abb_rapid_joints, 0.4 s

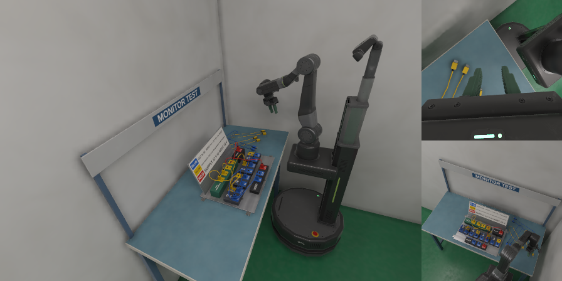R joints 18 15 99 -10 81 -75, 337 -197 228, -29 -9 -95, -83 52 20, 35. Torso joints 432. Base. Camera 41 1275 920, 45 -72 -52, -88 -45 -13
MoveAbsJ [17.9,15.1,98.5,-10.1,81.0,-74.6], vmax, fine, tool0;
g_MoveTo 34.9;
Set_torso [432.4];
Set_base [0.0,0.0,0.0];

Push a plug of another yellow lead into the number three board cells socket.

MoveAbsJ [17.9,14.5,97.7,-10.1,82.4,-74.8], vmax, fine, tool0;
Set_torso [389.7];
Set_base [0.0,0.1,0.0];
